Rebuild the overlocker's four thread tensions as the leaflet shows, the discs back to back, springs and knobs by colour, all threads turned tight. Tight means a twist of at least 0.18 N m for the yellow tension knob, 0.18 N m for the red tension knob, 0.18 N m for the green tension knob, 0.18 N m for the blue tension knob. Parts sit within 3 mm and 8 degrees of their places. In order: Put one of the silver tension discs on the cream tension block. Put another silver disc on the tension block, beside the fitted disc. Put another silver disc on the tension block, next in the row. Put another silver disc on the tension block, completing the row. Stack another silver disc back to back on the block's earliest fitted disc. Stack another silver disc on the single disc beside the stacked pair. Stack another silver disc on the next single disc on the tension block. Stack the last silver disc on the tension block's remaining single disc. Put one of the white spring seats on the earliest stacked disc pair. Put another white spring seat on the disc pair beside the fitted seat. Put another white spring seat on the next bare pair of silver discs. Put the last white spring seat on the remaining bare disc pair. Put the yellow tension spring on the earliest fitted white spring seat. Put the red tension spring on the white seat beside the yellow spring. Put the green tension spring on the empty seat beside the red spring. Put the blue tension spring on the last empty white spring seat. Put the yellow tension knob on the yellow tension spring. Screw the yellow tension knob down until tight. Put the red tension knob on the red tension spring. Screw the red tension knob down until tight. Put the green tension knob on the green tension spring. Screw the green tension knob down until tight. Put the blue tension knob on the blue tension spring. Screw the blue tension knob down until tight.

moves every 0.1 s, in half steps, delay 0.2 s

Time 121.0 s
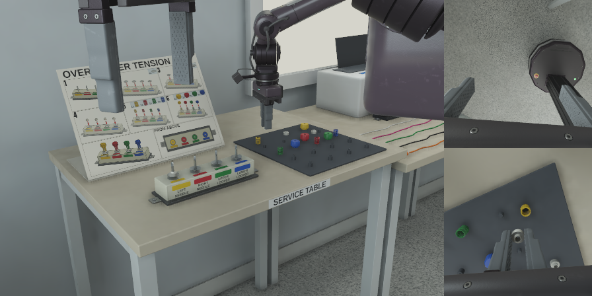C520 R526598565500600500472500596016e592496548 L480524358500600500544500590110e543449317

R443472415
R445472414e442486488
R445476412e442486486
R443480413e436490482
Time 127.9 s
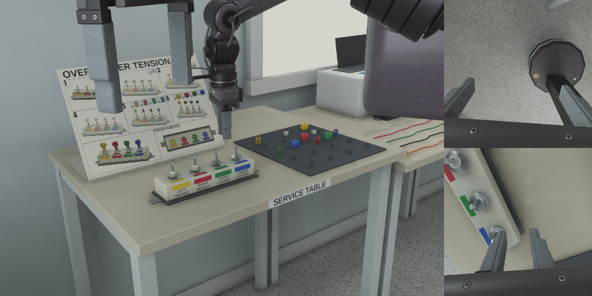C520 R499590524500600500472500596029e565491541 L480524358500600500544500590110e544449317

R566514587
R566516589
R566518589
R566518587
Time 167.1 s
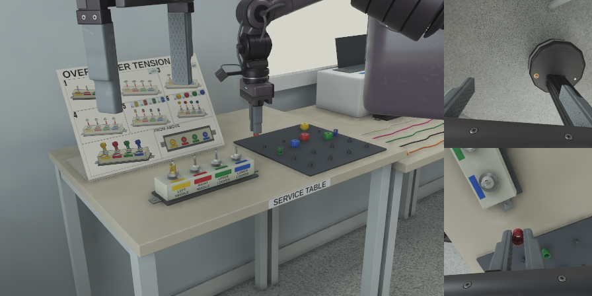C520 R515588525501600500472500596014e580495547 L480524358500600500544500590110e543448317

R419492432
R420496434e409496448
R422496436e413482438
R433500445
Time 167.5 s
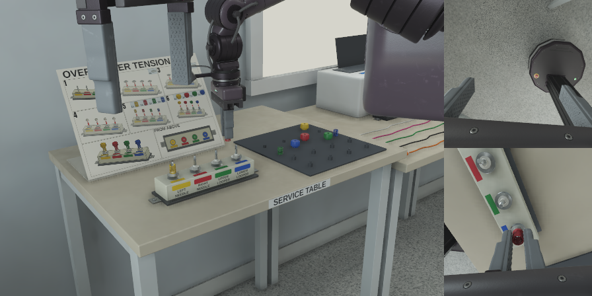C520 R497587510500600500472500596014e559491539 L480524358500600500544500590110e544449317

R449506457
R469512474
R486516489
R495510497
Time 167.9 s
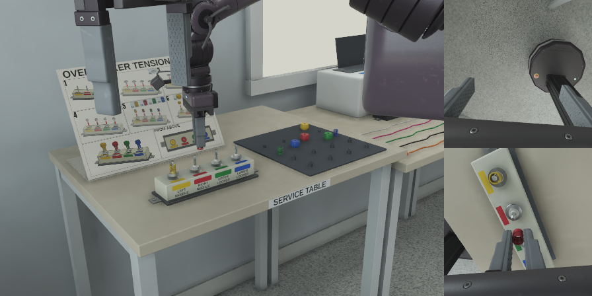C520 R481587498500600500472500596014e543490527 L480524358500600500544500590110e544448317

hold
hold
R504498501
hold
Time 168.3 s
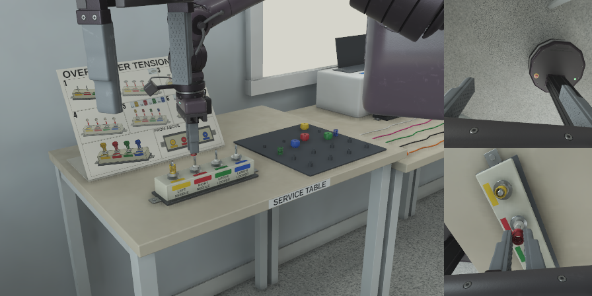C520 R479589496500600500472500596014e541492525 L480524358500600500544500590110e544448317

R503500503
R503504503
R504508501
R504508501
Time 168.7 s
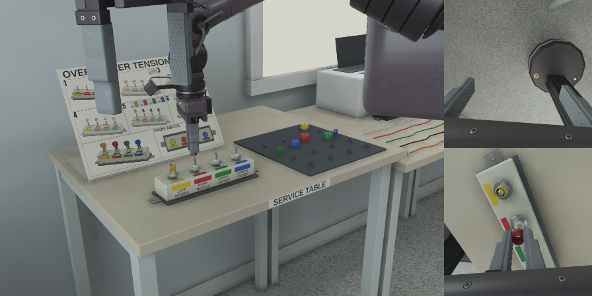C520 R479589496500600500472500596014e541492525 L480524358500600500544500590110e544448317

R502508501
R502510501
R504510499
R504510499
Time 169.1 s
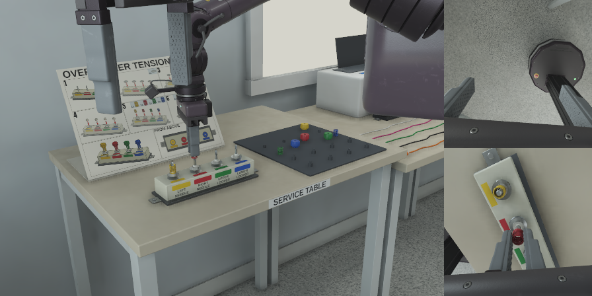C520 R479591496500600500472500596014e541493525 L480524358500600500544500590110e544448317

R502510501
R502510501
R502510501
R502510501
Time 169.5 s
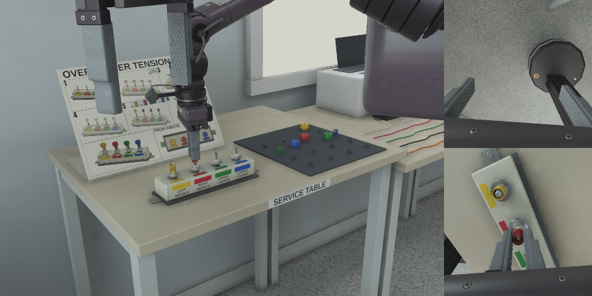C520 R479594496500600500472500596014e541495524 L480524358500600500544500590110e544448317

R502508501
R502504499
R502502499
hold
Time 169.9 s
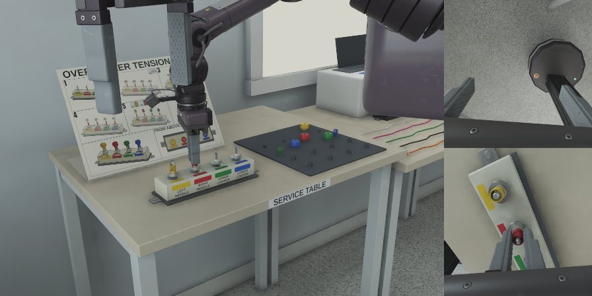C520 R479596496500600500472500596014e540496524 L480524358500600500544500590110e544448317

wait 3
R504498501
R505498503
hold
hold
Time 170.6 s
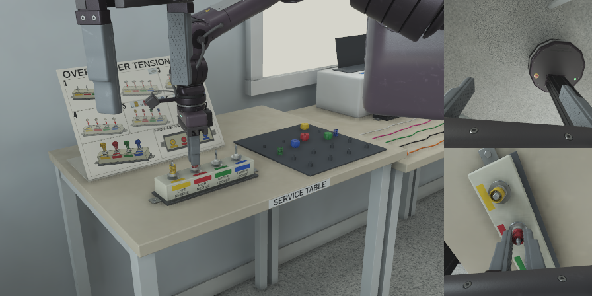C520 R479597496500600500472500596014e540496524 L480524358500600500544500590110e544448317

hold
R504500501500500500515
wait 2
R502498501
hold
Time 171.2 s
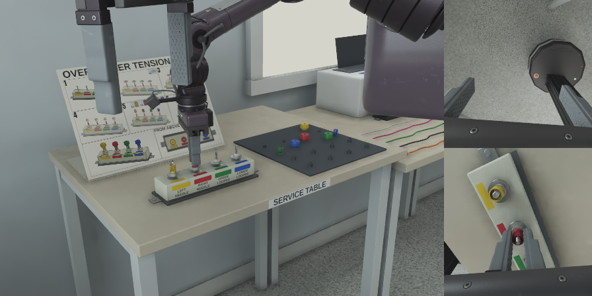C520 R479597496500600500472500596014e540496524 L480524358500600500544500590110e544448317

hold
R502490501
R504470501
R517460514e514476512
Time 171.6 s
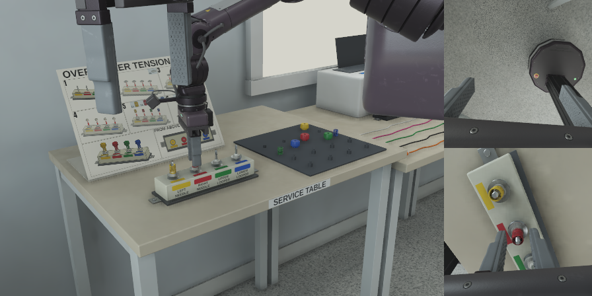C520 R479597496500600500472500596029e540496524 L480524358500600500544500590110e544448317

R542468535e537472533
R567482555
R578492566
R582498572
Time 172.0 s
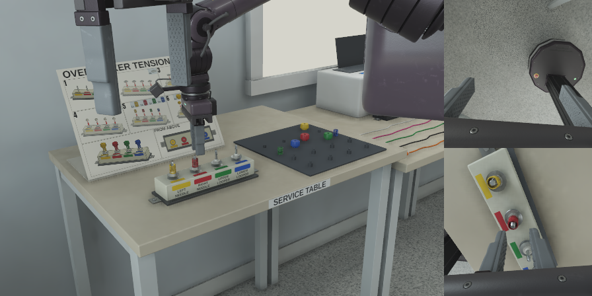C520 R483590500500600501472499596029e545491529 L480524358500600500544500590110e544449317

R583502569
R581504570e583498540
R581510570e581500532
R581516568e581506526
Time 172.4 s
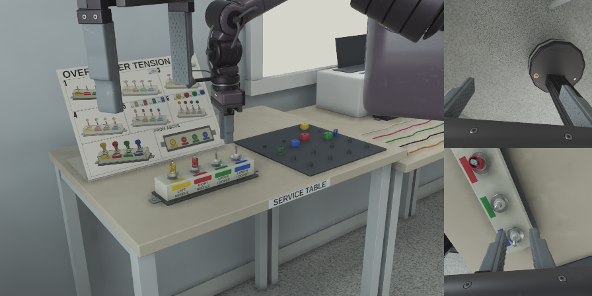C520 R501590515500600500472500596029e563490541 L480524358500600500544500590110e544449317

R581524568e579512520
R578530566
R578534564e576526511
R572536560e571530506
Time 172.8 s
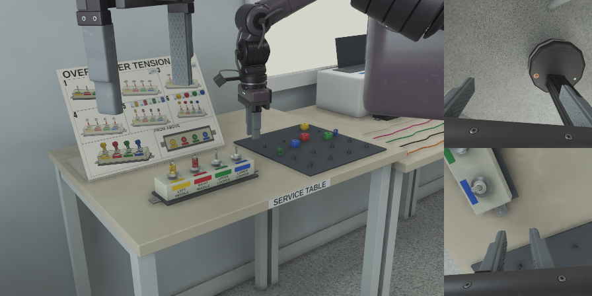C520 R518593530500600500472500596029e583491547 L480524358500600500544500590110e544448317

R559536549
R541532534
R522526518e513516500
R511516507e502514501
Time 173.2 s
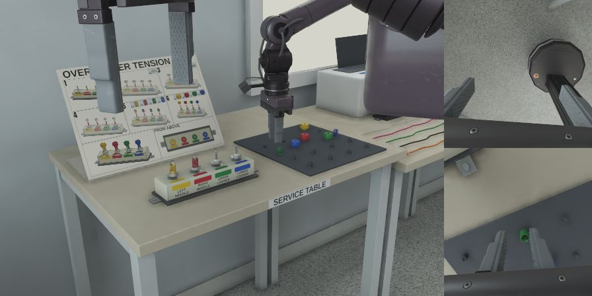C520 R533601543500600500472500596029e598497549 L480524358500600500544500590110e543448317

R504506501
hold
hold
hold
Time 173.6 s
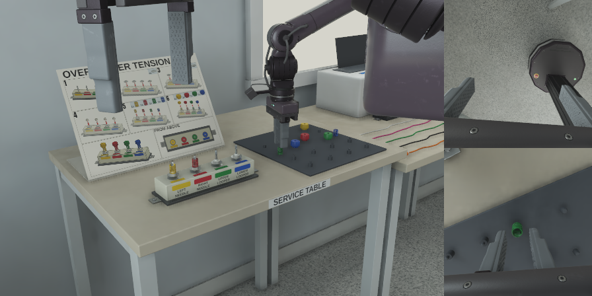C520 R536606546500600500472500596029e600499549 L480524358500600500544500590110e543448317

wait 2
R499498498
R499498496
R499498498
hold
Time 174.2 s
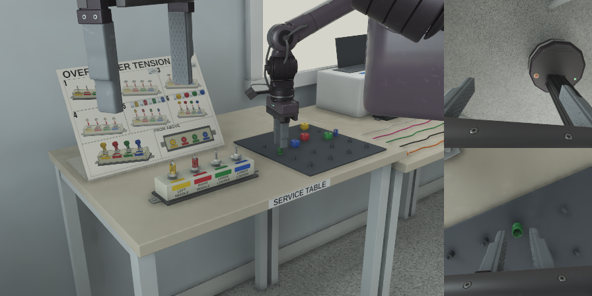C520 R536606546500600500472500596029e600499549 L480524358500600500544500590110e543449317

hold
R501510498
R501520498
R502518499
R502512499
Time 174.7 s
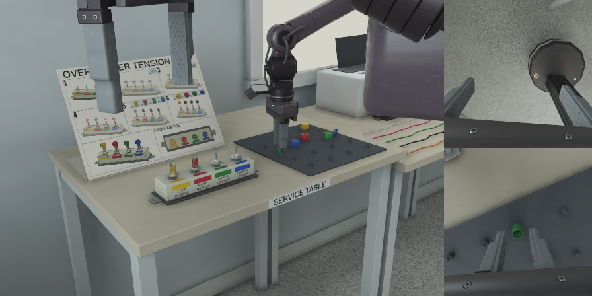C520 R536606546500600500472500596029e600499549 L480524358500600500544500590110e543449317

hold
hold
hold
hold
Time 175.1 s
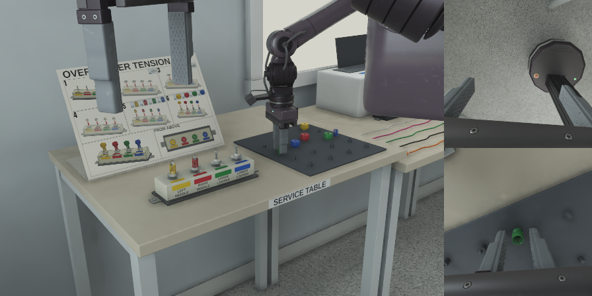C520 R536610546500600500472500596029e598500549 L480524358500600500544500590110e543449317

R502498499500500500471
hold
hold
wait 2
R501500498
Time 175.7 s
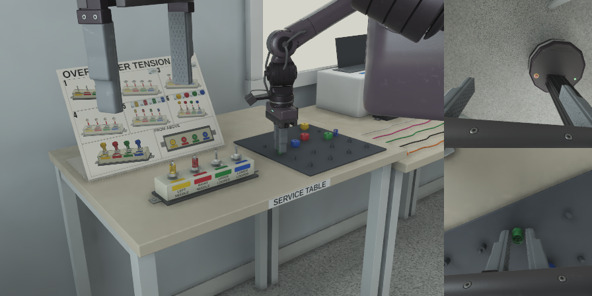C520 R536610546500600500472500596015e599500549 L480524358500600500544500590110e543449317

R501496498
R501480498
R497460497
R482446480
R464444463
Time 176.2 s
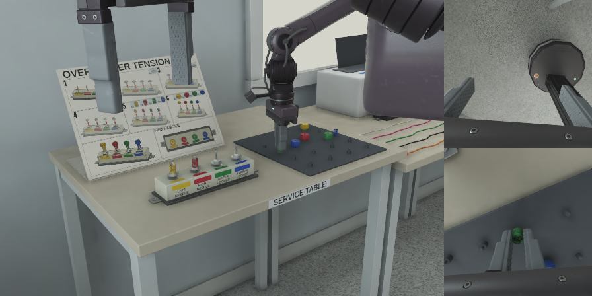C520 R536607546500600500472500596014e599500549 L480524358500600500544500590110e543449317

R444448446
R433456437
R430460433e423482494
R429464431e417480487
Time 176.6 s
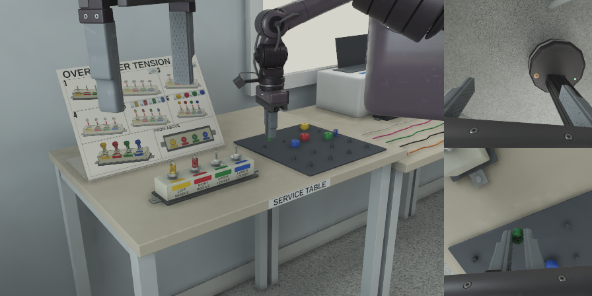C520 R526595537500600500472500596014e595497549 L480524358500600500544500590110e543448317

R429470431e413484482
R429476429e414490478
R429484429e409480467
R429492431e411480460
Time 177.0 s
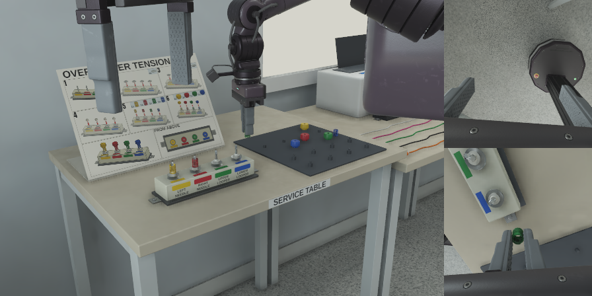C520 R510588522500600500472500596014e577493546 L480524358500600500544500590110e544448317

R439498441e423494460
R450504452
R471510471
R488516487
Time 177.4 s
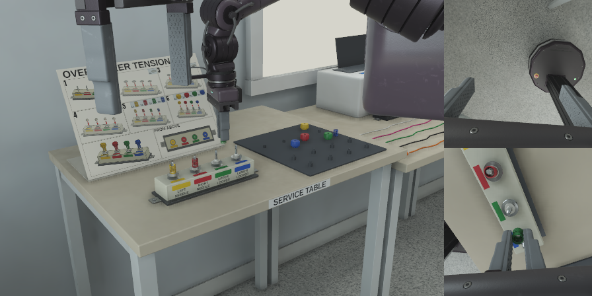C520 R495587508501600500472500596014e558490538 L480524358500600500544500590110e544448317

R497510497
hold
hold
hold
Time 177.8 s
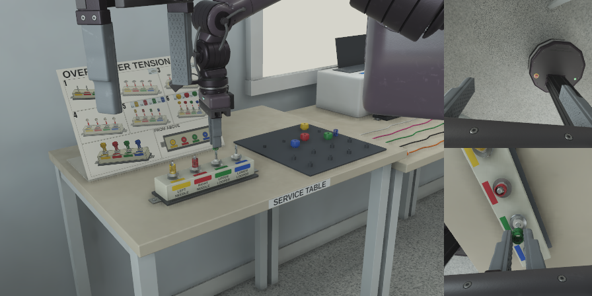C520 R492589505500600500472500596014e553492535 L480524358500600500544500590110e544448317

hold
hold
R504498501
R505498503
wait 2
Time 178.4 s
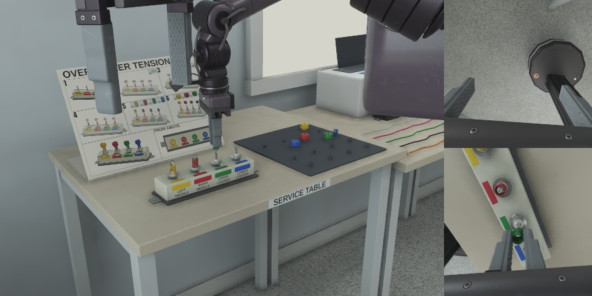C520 R492589505500600500472500596014e553492535 L480524358500600500544500590110e544448317

hold
R502500499
R502502499
R502506501
R504508501
R504510499
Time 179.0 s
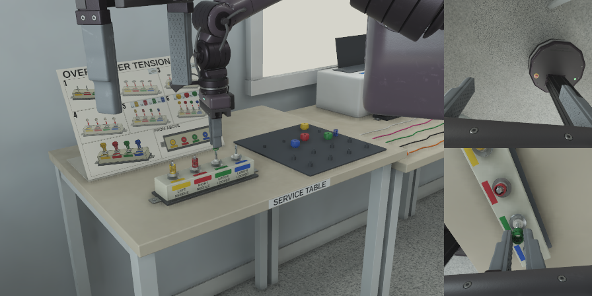C520 R492590505500600500472500596014e553492535 L480524358500600500544500590110e544448317

R502510501
R502510501
R502510501
R502510499
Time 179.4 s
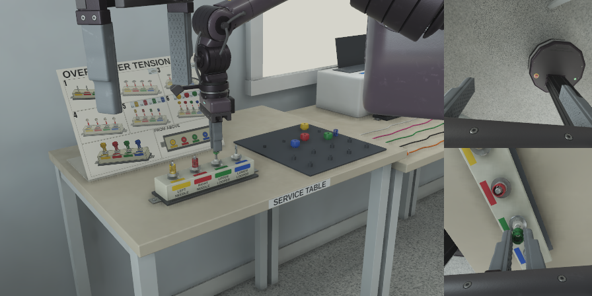C520 R492592505500600500472500596014e553494535 L480524358500600500544500590110e544448317

R502510499
R504510501
R504510501
R502510501
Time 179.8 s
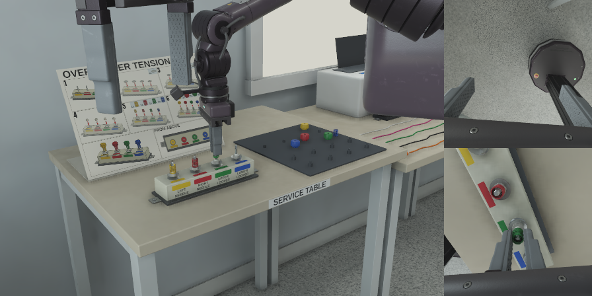C520 R492595505500600500472500596014e552495535 L480524358500600500544500590110e544448317

R502508499
hold
R502500501
hold
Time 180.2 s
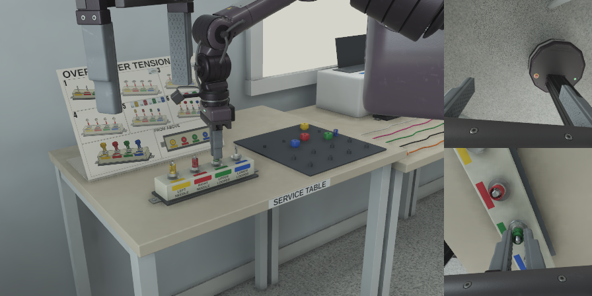C520 R492597505500600500472500596014e552496535 L480524358500600500544500590110e544448317

hold
R502500501500500500515
hold
hold
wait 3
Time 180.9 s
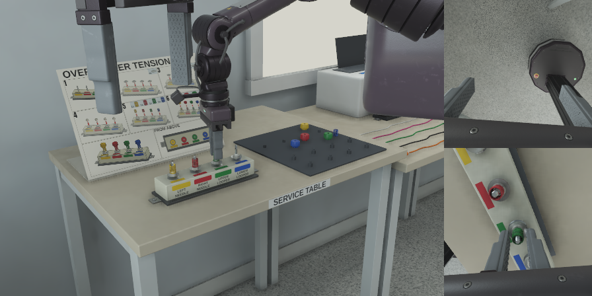C520 R492597505500600500472500596028e552496534 L480524358500600500544500590110e544448317

R504490499
R504470501
R516460512
R541468532e543478527
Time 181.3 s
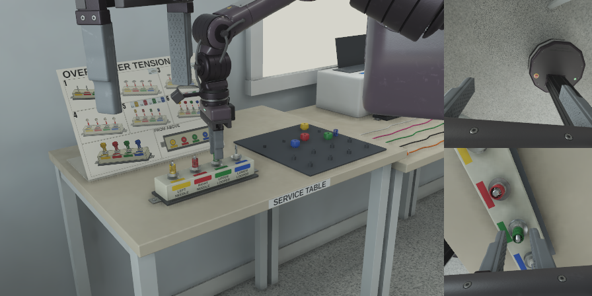C520 R492595505500600500472500596029e552496535 L480524358500600500544500590110e544448317

R564480552e562480534
R575492563
R580500566
R581506568
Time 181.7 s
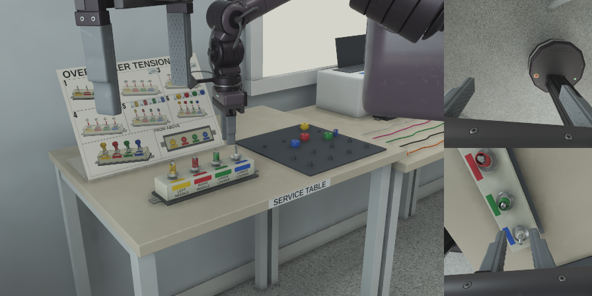C520 R501589513500600500472500596029e561491540 L480524358500600500544500590110e544449317

R580508566
R582510563
R580510564e584506510
R580512566e583506504
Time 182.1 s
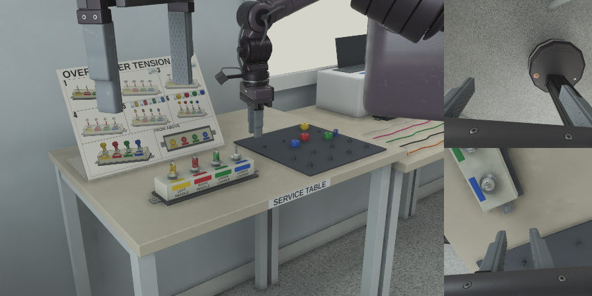C520 R519591528500600500472500596029e582493547 L480524358500600500544500590110e544449317

R578512564
R580512564
R580512564
R580514566
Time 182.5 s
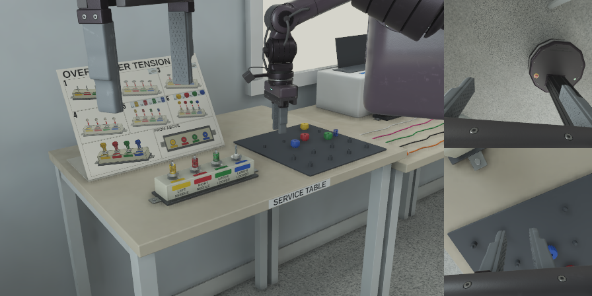C520 R536594542500600500472500596029e602495548 L480524358500600500544500590110e543448317

R580514564
R580512564
R578512564
R580512564
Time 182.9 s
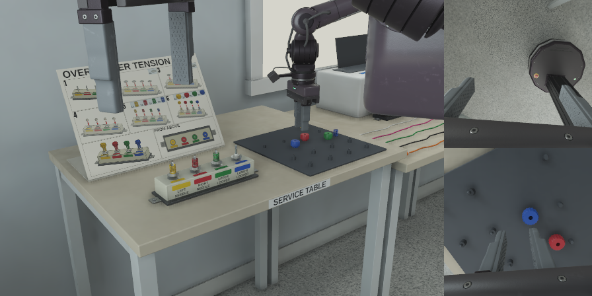C520 R554597557500600500472500596029e619499545 L480524358500600500544500590110e543448317

R579512562
R578512564
R572514560
R560516549
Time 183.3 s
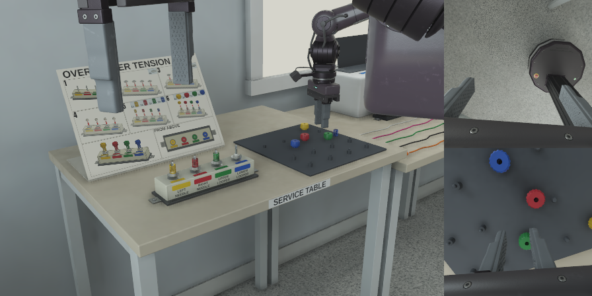C520 R571600572500600500472500596029e630502540 L480524358500600500544500590110e543448317

R543518533
R524518518
R511512507
R504504501
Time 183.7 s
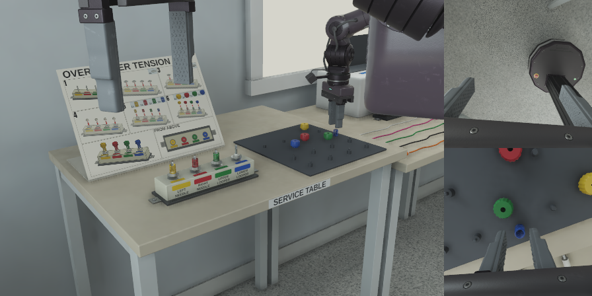C520 R583604582500600500472500596029e633502539 L480524358500600500544500590110e543448317

hold
hold
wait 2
R498498494
hold
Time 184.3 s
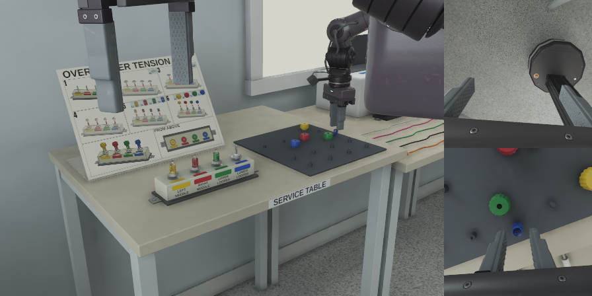C520 R584606582500600500472500596029e633502539 L480524358500600500544500590110e543448317

R499498496
hold
hold
R501510498
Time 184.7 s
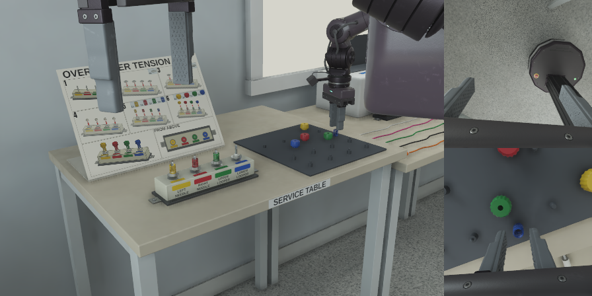C520 R584606582500600500472500596029e633502539 L480524358500600500544500590110e543448317

R501520498
R502516499
R502510499
hold
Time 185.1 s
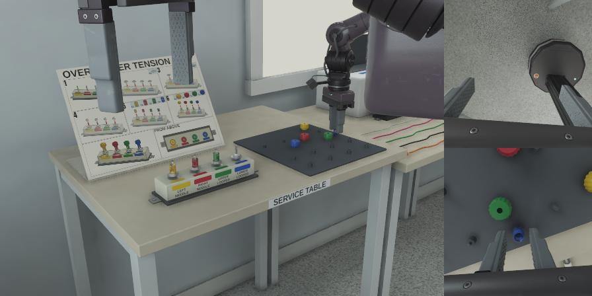C520 R584609582500600500472500596029e632502539 L480524358500600500544500590110e543448317

hold
hold
R499498498500500500471
hold
hold
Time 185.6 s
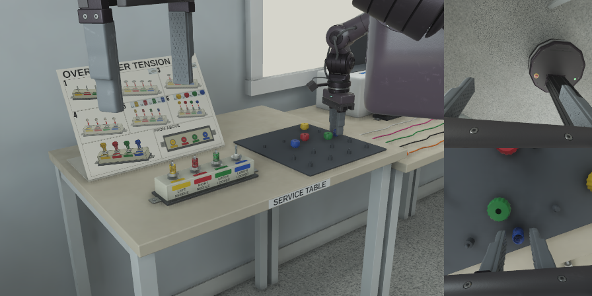C520 R584610582500600500472500596029e631502540 L480524358500600500544500590110e543448317

hold
hold
hold
R501486498
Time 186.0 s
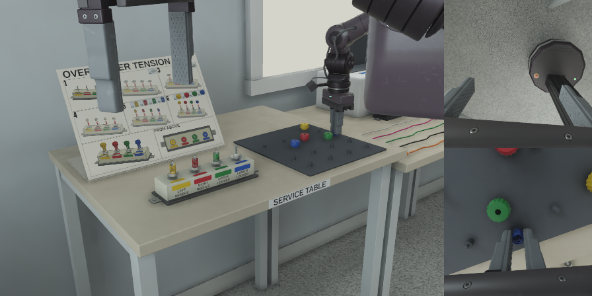C520 R584610582500600500472500596014e631502540 L480524358500600500544500590110e543448317

R501468496
R489456484
R468454470
R446460453
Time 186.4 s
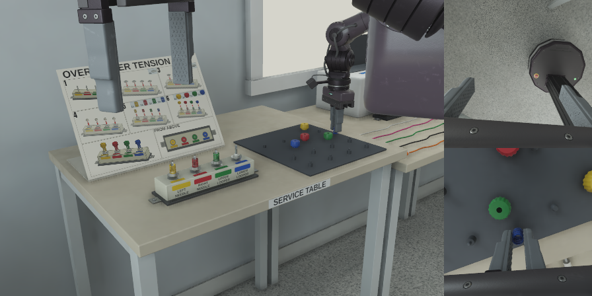C520 R583607582500600500472500596014e632502539 L480524358500600500544500590110e543448317

R432472441
R426482434
R426484433
R426484433
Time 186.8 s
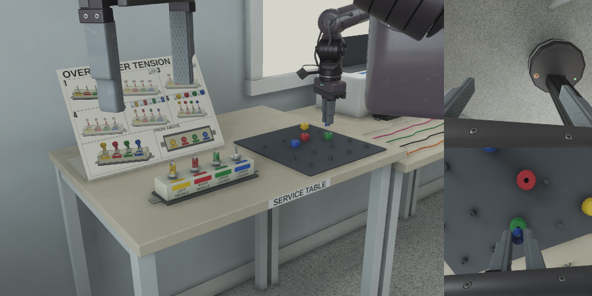C520 R573598573500600500472500596014e632501539 L480524358500600500544500590110e543448317

R426484433
R427484432
R427484432
R426484433e431488521
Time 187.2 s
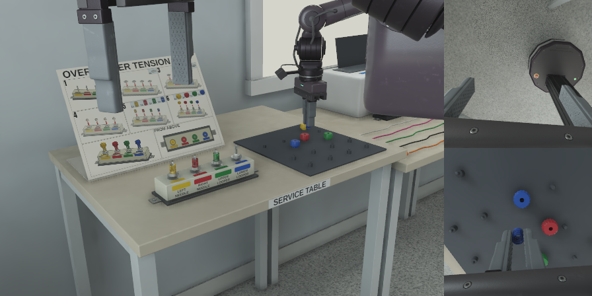C520 R556595558500600500472500596014e623500544 L480524358500600500544500590110e543448317

R426486433e423486515
R426486434e420484511
R426484434
R426482434
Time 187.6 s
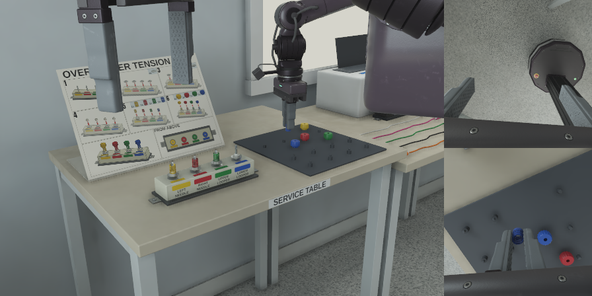C520 R539592543500600500472500596014e608498548 L480524358500600500544500590110e543448317

R426484433
R426486433
R428486434e407482482
R434488440e416474479
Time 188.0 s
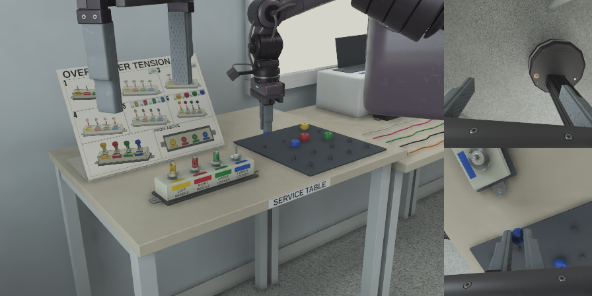C520 R522589529500600500472500596014e588496548 L480524358500600500544500590110e543448317

R443494450e429482478
R460504464
R482514480
R494514493
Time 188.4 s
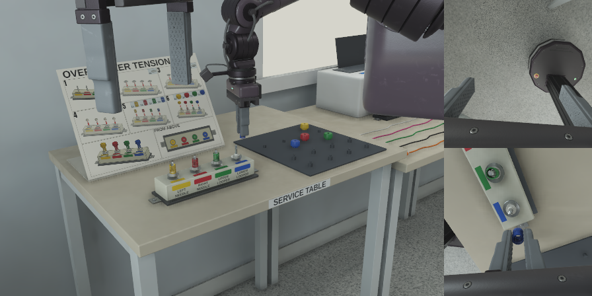C520 R507587516501600500472500596014e570492544 L480524358500600500544500590110e544448317

R500506500
hold
hold
hold
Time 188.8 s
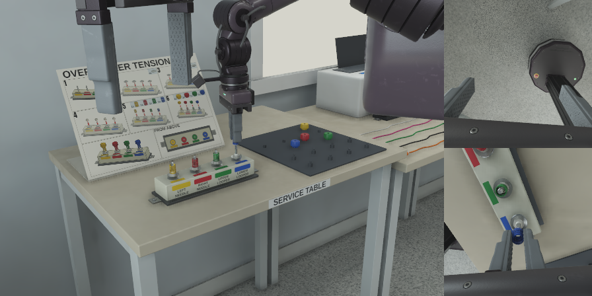C520 R504589513500600500472500596014e566493542 L480524358500600500544500590110e544448317

hold
hold
R505500503
hold
hold
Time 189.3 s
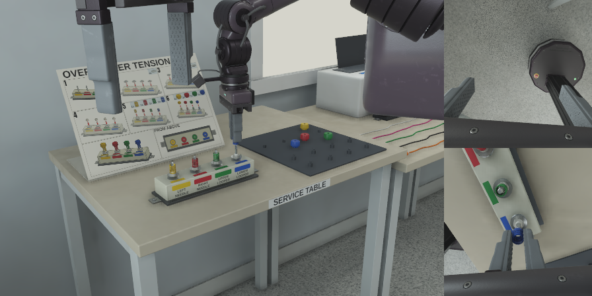C520 R504589513500600500472500596014e566493542 L480524358500600500544500590110e544448317

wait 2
R502500499
R502502499
R502506501
R502510501
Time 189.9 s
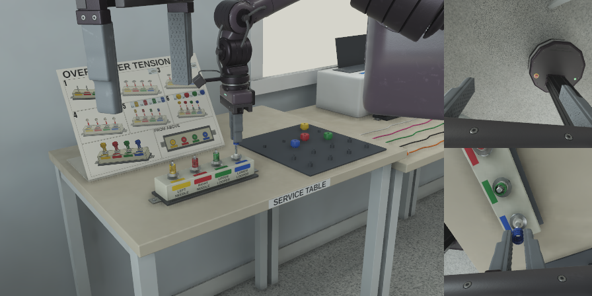C520 R504590513500600500472500596014e566493542 L480524358500600500544500590110e544448317

R502510499
R502510499
R502510499
R502510499
